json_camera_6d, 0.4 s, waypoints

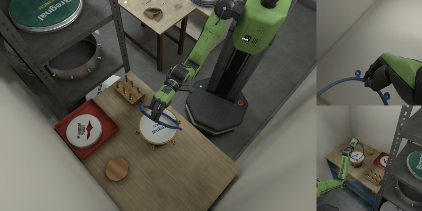R -12 51 884, -44 87 22, -32 7 -95, 0, tips 15 38 124, 24 49 125, 7 51 125, -10 44 56. Base. Camera 1116, 0 -46 -89
{"arm": {"position": [-0.012, 0.051, 0.884], "rotation": [0.842, 0.481, -0.245, -0.318, 0.075, -0.945], "gripper": 0.000, "thumb": [0.015, 0.038, 0.124], "index": [0.024, 0.049, 0.125], "middle": [0.007, 0.051, 0.125], "ring": [-0.010, 0.044, 0.056]}, "base": [0.000, 0.000, 0.000]}

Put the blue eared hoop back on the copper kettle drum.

{"arm": {"position": [-0.053, 0.128, 0.927], "rotation": [0.813, 0.519, -0.263, -0.522, 0.452, -0.723], "gripper": 0.000, "thumb": [0.021, 0.077, 0.101], "index": [0.017, 0.030, 0.114], "middle": [0.005, 0.034, 0.114], "ring": [-0.010, 0.044, 0.056]}, "base": [0.000, 0.000, 0.000]}
